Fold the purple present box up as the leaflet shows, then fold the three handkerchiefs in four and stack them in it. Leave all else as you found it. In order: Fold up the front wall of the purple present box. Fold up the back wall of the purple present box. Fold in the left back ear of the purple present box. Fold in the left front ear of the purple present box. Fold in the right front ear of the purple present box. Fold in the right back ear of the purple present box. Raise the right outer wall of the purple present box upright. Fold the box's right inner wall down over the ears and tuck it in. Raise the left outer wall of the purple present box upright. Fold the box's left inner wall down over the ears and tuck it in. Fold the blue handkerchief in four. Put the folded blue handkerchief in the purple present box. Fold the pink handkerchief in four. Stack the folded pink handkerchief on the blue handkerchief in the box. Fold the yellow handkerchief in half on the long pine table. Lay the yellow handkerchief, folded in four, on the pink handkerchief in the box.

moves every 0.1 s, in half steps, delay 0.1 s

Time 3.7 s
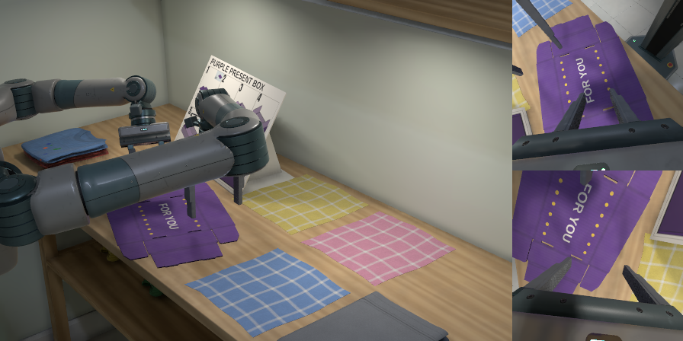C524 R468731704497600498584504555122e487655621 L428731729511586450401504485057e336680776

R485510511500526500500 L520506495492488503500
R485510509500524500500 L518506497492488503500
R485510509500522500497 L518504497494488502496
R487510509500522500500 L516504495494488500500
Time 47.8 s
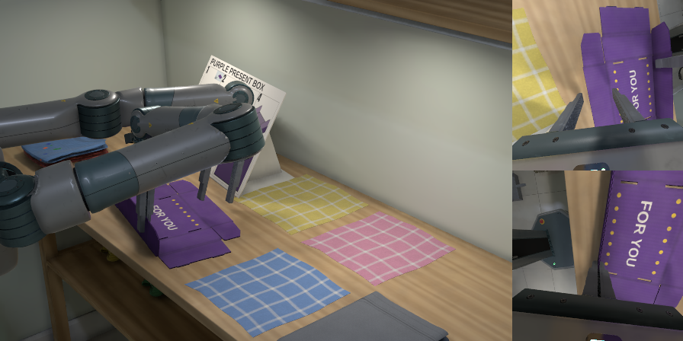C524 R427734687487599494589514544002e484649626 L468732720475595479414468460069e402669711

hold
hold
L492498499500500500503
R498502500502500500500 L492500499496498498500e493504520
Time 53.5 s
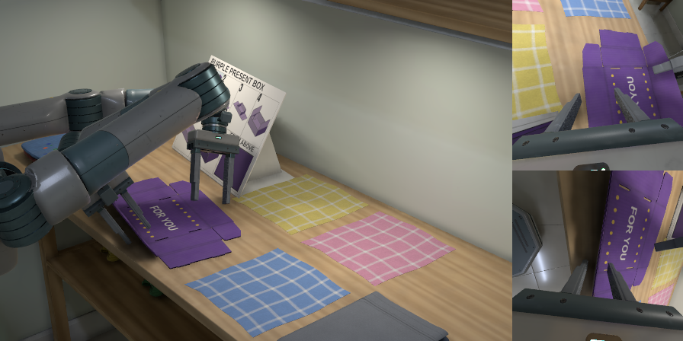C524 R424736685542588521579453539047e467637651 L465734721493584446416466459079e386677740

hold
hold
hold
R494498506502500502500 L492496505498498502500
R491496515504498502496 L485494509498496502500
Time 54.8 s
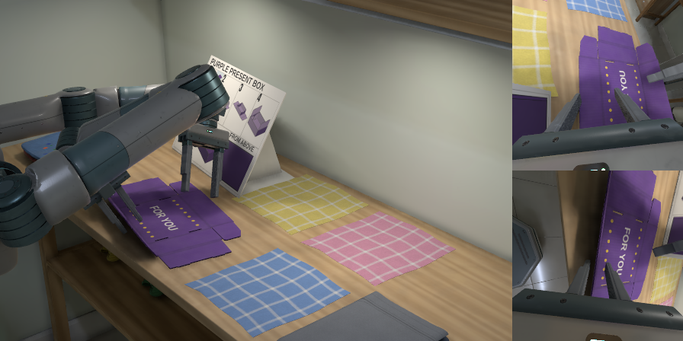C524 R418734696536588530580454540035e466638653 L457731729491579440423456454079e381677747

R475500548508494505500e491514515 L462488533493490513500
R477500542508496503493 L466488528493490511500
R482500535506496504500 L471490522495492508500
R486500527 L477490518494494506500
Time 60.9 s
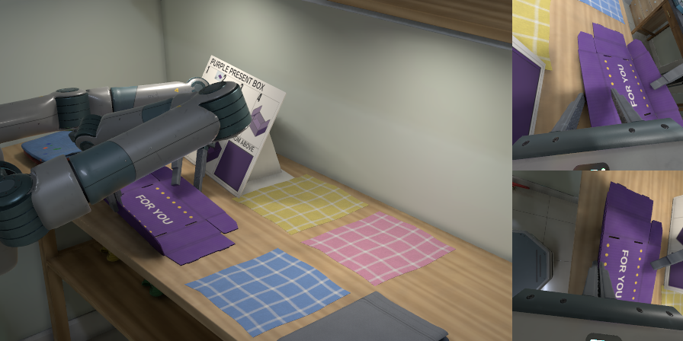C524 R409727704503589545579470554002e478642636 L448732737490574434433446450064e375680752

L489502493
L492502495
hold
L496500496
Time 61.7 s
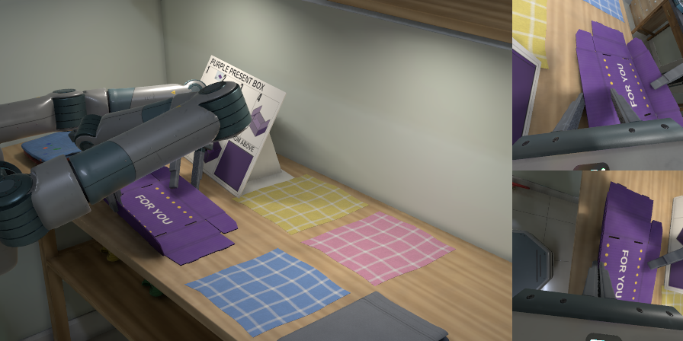C524 R409727704503589545579470554002e478642636 L447733736490574434433445450060e373681754

R500502500498500502500
R500504500496500502500
R500506502494500504500
R498508502492500507500
R498510504488500507500 L496498496
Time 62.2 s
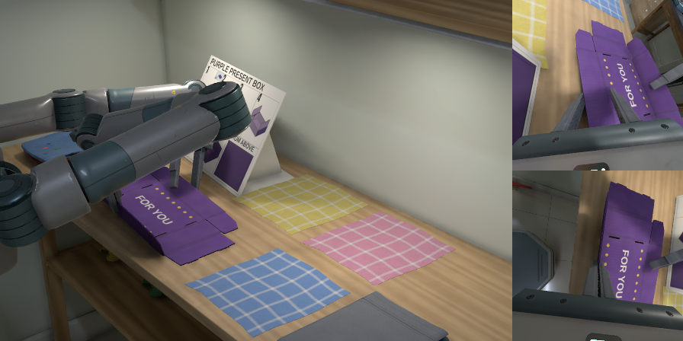C524 R409728704502590544579472555002e478642636 L447733736490574434433446450060e372681755

R500512504487498509500
R500514504485498509500
R500514504485498511500e500508500
R500514506485498511500
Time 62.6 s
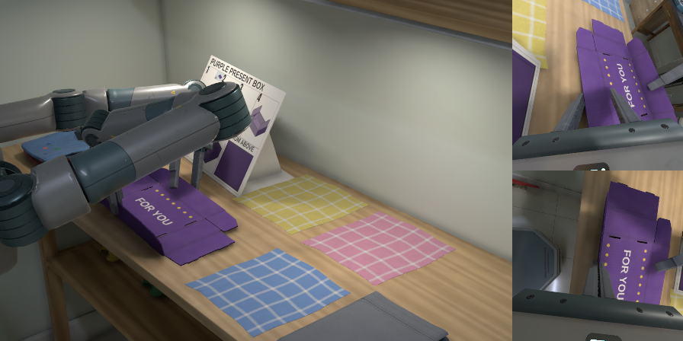C524 R409729705498593536579479557002e478642636 L447733736490574434433446450060e372681755

R498514506485500511500
R498512506489500509500 L496498496
R498510504491500509500
R496508504493498509500
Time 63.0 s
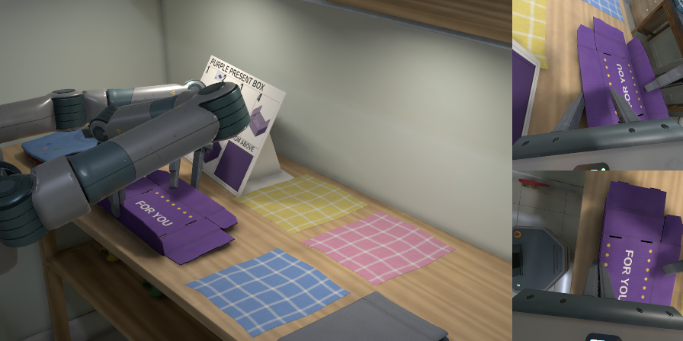C524 R409732705493596527580489559002e477642637 L447733736490574434433446450060e372681755

R498508504495498508500
hold
R498504502500500504500
L496498498
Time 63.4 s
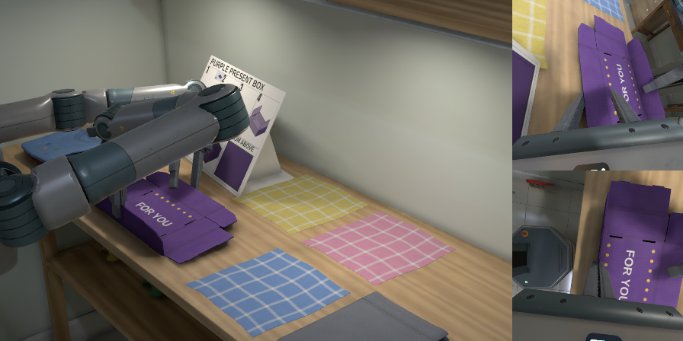C524 R409733706491597521580495560002e477644638 L447733736490574434433446450060e372681755

hold
hold
R502502506504500504500
R507502510504500506512
R513500513505500508500
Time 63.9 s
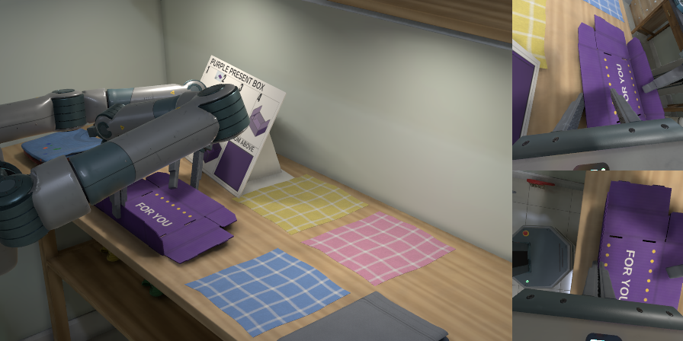C524 R409733706490597520580495560002e477644639 L447733736490574434433446450060e372681755

R515500515505500510519
R517498513
R515498513503500508514
R515498513502500506500
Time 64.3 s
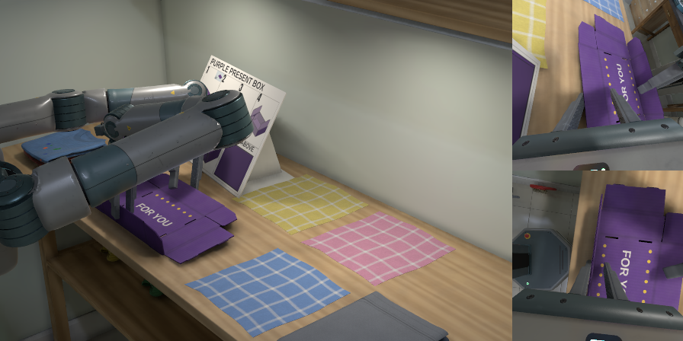C524 R412733708486597522580498560029e479646636 L447733736490574434433446450060e372681755

R515498513503500508514
R515498513
R515498513500500506514
R515498513500500506500
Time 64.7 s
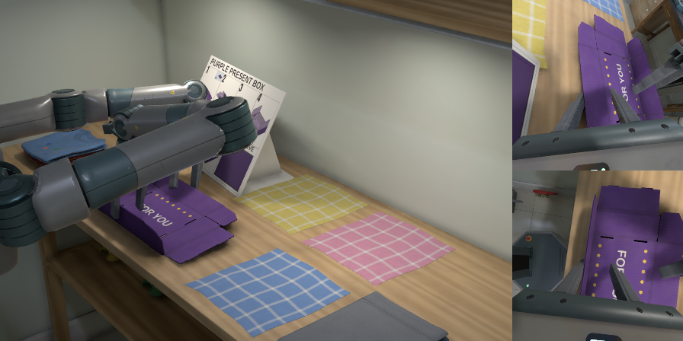C524 R414733710483596523580500560058e481649634 L447733736490574434433446450060e372681755

R515498513500500506513e507510489
R515498513500500506500
R515498513500500506514
R515498513500500506500
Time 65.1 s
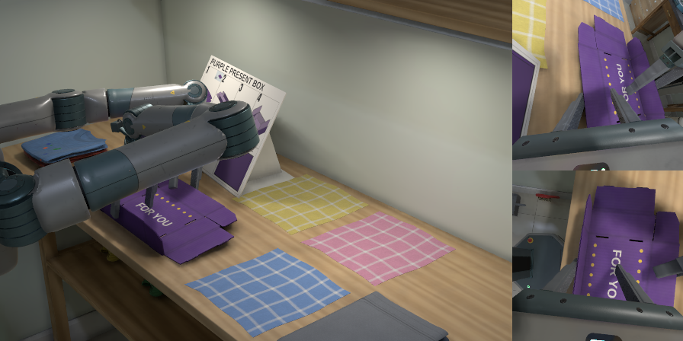C524 R416733712480595523580503560085e482650632 L447733736490574434433446450060e372681755

R515498513500500506514
R515498513500500506500
R515498511500500506514
R511500509
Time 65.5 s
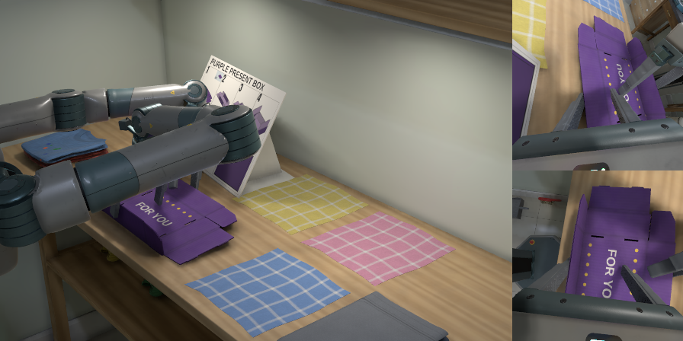C524 R419733714476594522580506560114e483652631 L447733736490574434433446450060e372681755

R506502504
R500506502
R500508500 L496498496500500500497
R498510500
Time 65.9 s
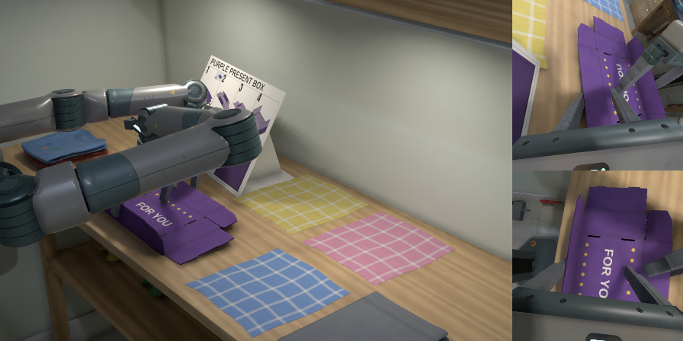C524 R421734716474594523579507560128e483654630 L447733736490574434433446450060e372681755

R498512500 L496498496500500500497
R498514500 L496500496
R498516500 L496500496500500500497
R498518500
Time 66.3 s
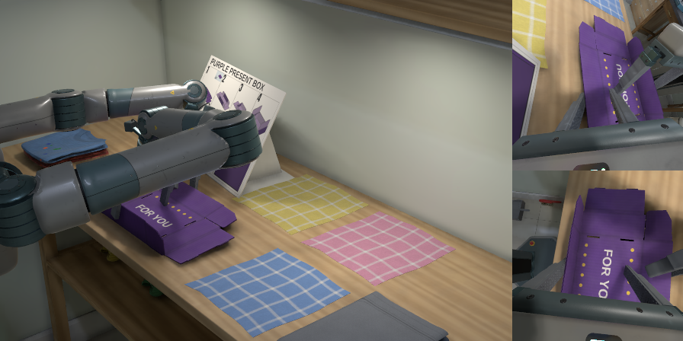C524 R421735716474594523580507560128e483655631 L446733736490574434433446449056e371681755

R500518500
R500518500500500502500 L496498496
R498516498 L496498496500500500497
R498516498
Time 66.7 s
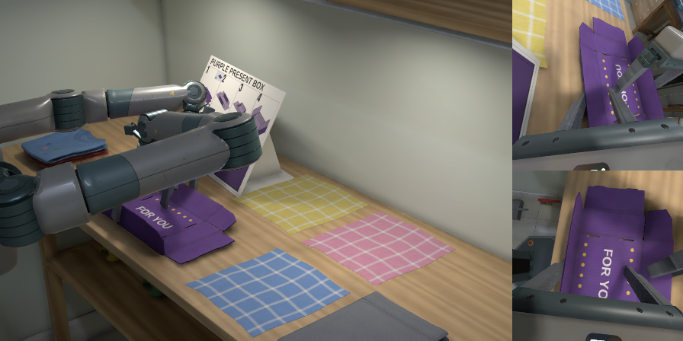C524 R421737716475594523580506560128e483656631 L446734736490574434433446449053e371681755

R498514498
hold
hold
hold
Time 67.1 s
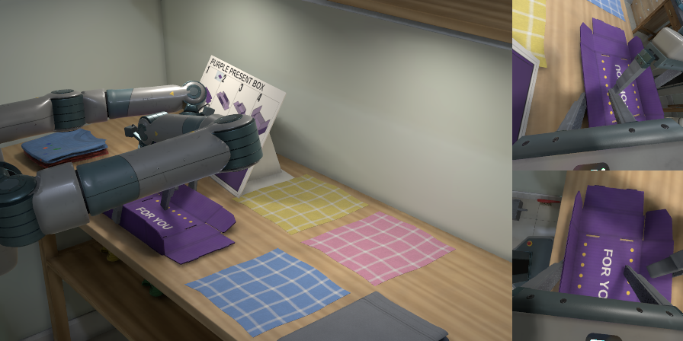C524 R421738716475594524580506560127e484657630 L446734736490575434433446449051e371681756

L498496498498502500495
hold
L498492498498502500493
L498490498
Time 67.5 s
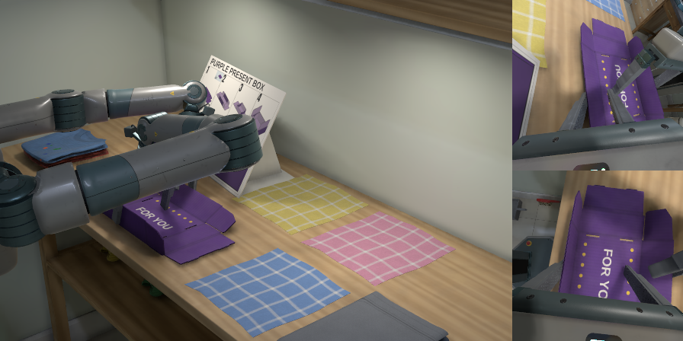C524 R421738716475594525580505560127e484657630 L446734736490574434433446450047e372681755

L496488496500500500493
L496484496
L494484494500500500493
L494482494
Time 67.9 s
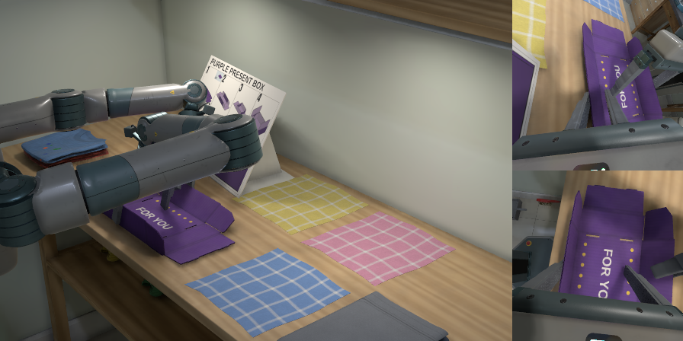C524 R421738716475594525580505560127e484657630 L446733736490574434433446450035e372681755

L492484495500500500494
L492484495e494490504
L489486493500500498495e493492509
L489488493e495494508
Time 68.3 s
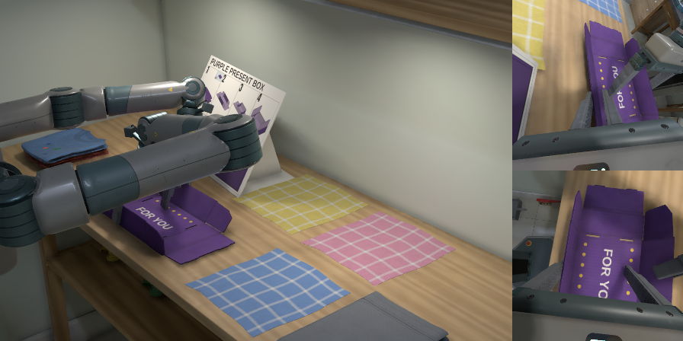C524 R421738716475594525580505560127e484657630 L446731735490574434433446449023e370680757

L489500493498500500493e492500505
L492512495498498500500e494512502
L494516496498498500495e500512500
L496516498e506510496
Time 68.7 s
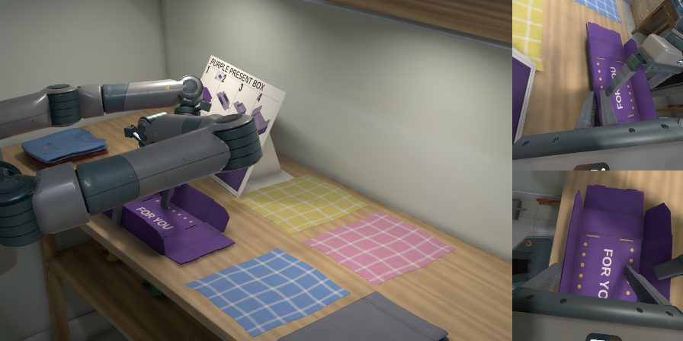C524 R421738716475594525580505560127e484657630 L445730734491574434433446449013e368679758

L498512498500500502497e509510489
Le513506489
L496504496
hold
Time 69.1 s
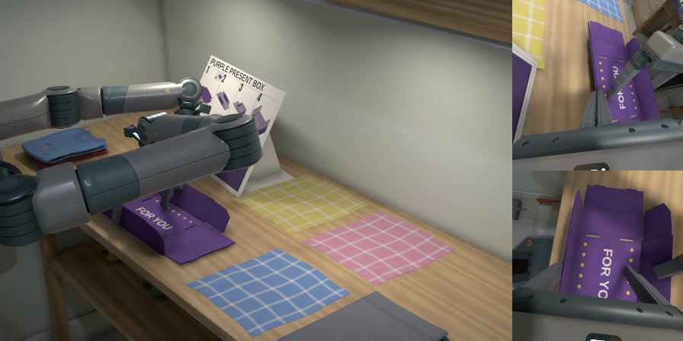C524 R421738716475594525580505560127e484656630 L445732735492574434433446448002e368680759

L496502496500502502497
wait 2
R496500496
R493490492
R489478489
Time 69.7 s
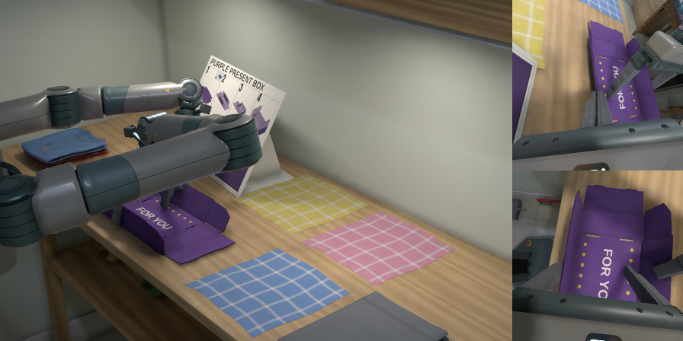C524 R421738716475594525580505560127e484657630 L445732735492574434433446448002e368680758

R487466485498500502493
R487454483
R491448479500500500492e501468484
R496442470e502464476 L496500498504500496500
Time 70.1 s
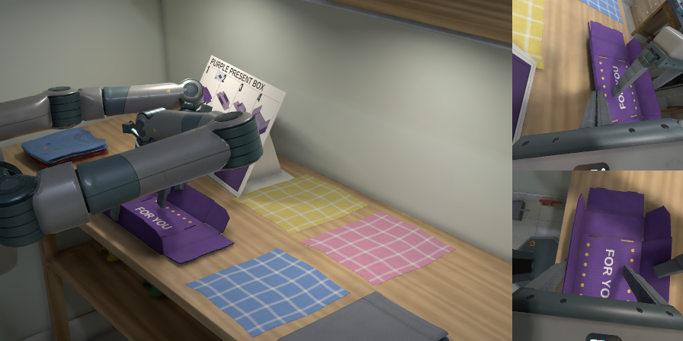C524 R419734714474594524580507560121e484654629 L445732735491574433434445449002e368680758

R501440460498500500492e508466463 L494498496507500491500
R509446449e511468451 L494498496511500487500
R512460441498498498492 L492496495513502483500
R514474435498498496500 L492496495515502481500
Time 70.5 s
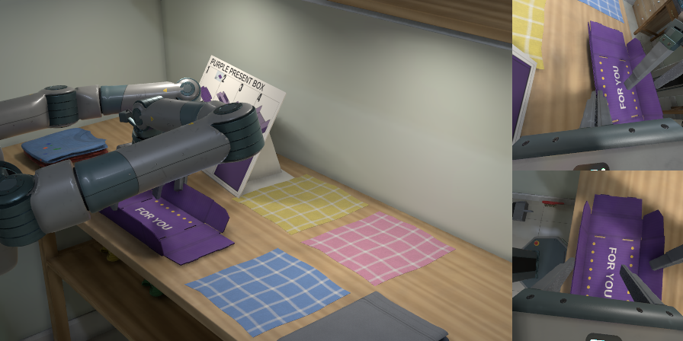C524 R419725709475594523580507560108e485648624 L445732734493576435432449447002e365680761

R515486431498498494492 L492494495517502479500
R517490431495498492500 L492494495518500477500
R519494429495498492492 L492494495520500475500
R518496433495498492500 L489496493522500472500
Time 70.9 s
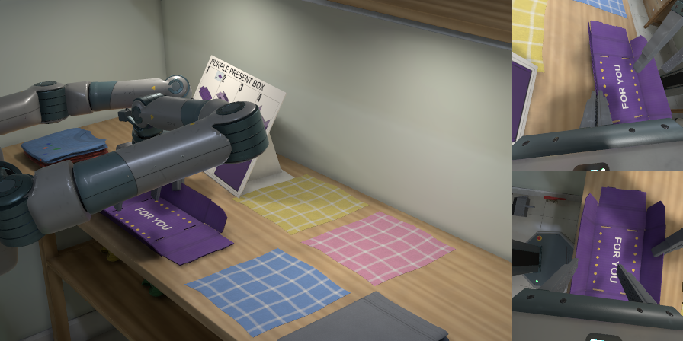C524 R422722700476594523579505561092e487645615 L444731734500580440428459444002e358679766

R518498435497498492492 L489496493524500470500
R516498441498500494500 L487496493526502468500
R516498445498500494492 L487496493528502466500
R515498451e503498460 L487498491528502466500
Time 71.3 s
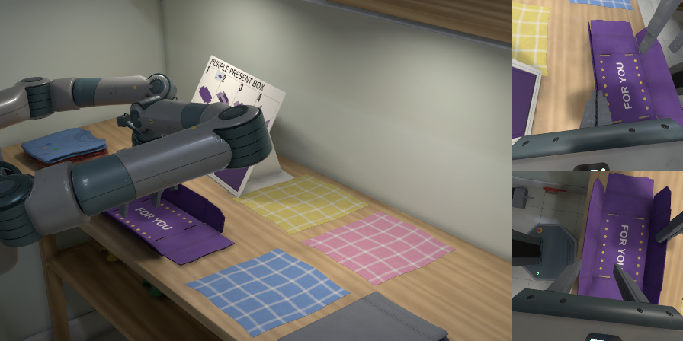C524 R425722688480596521579503561076e488644606 L442730733515586452423480440002e347677772

R513498457498498496492e503494462 L487498491528502466500
R508498469 L487498491528500466500
L487500491526500468500
L487500491524500470500
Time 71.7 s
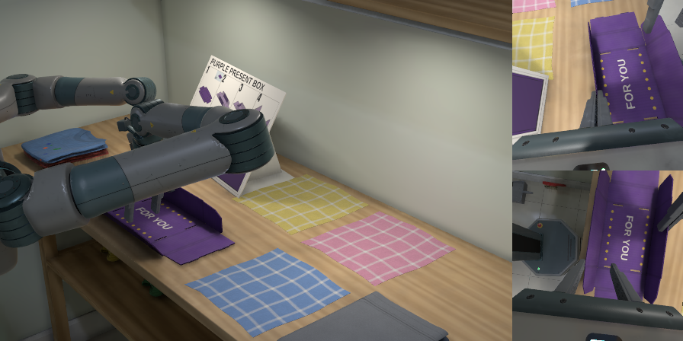C524 R428721681482596520579502562060e489643600 L441730731532588465421504439002e337677776

L487500491522502472500
L489500493520502475500
L491500493518502477500
L492500495517500479500
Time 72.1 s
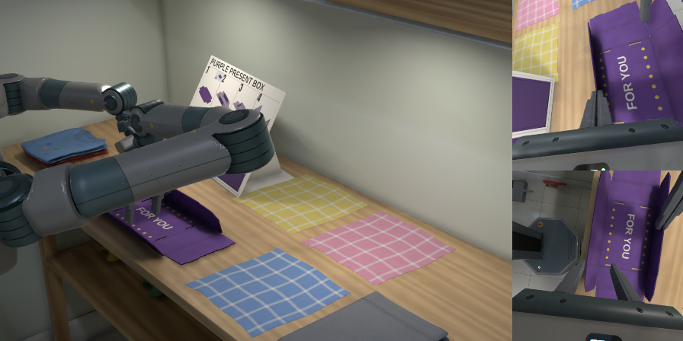C524 R428722680482596520579502562060e489643599 L439730730545586476423524440002e330677778

L494500494515500481500
L494500494515500483500
L494500494513500485500e486502503
hold
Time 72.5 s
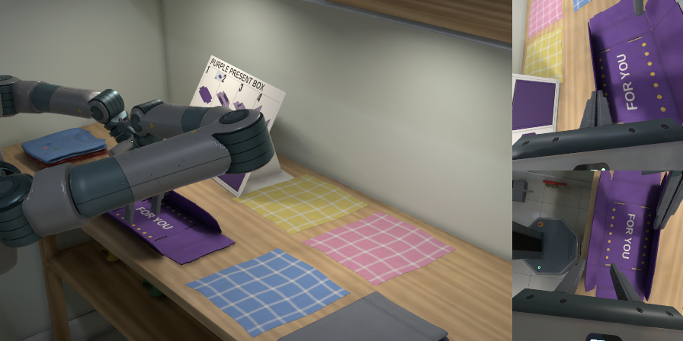C524 R428721680482596519579502562060e489643599 L438731730555582483427537443002e326679779

hold
hold
hold
hold
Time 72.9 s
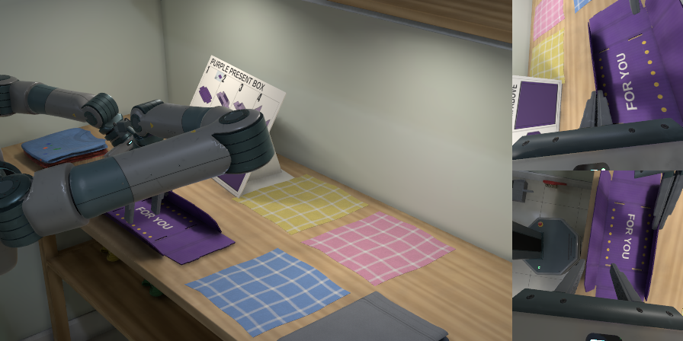C524 R428721680482596519579502562060e489643599 L438731729558580486428542444002e324678780

hold
hold
L500500500
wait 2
R492502497498500498494
R484506495496500496485 L500498500
R474510494492500495500
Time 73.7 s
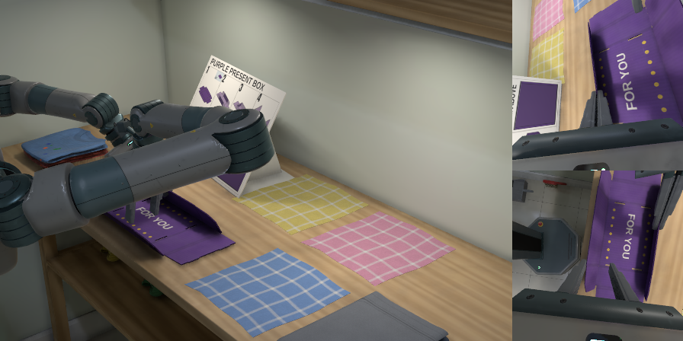C524 R427722680483597519579502562045e489643599 L438731729558580485428542444002e324678780

R468514496491500493492
R464518502489500493500
R466524508491500493495
R471526514
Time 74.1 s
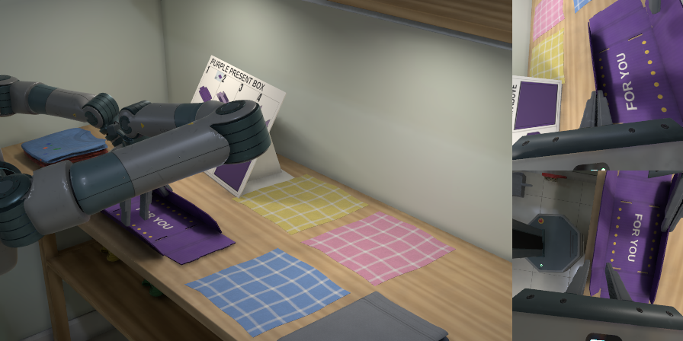C524 R423724680486598514579502562032e487641607 L438731729558580485428542444002e324678780

R477526518
R481524517
R487520517
R495512514
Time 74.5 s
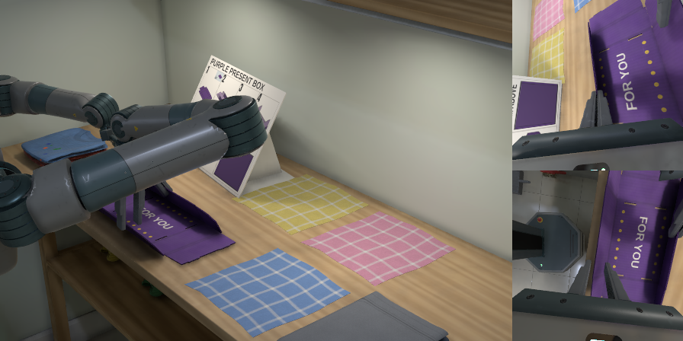C524 R419728683488598512579502562032e486642615 L438731729558580485428542444002e324678780

R505504514500500500497
R515496515
R519490515
R525486518
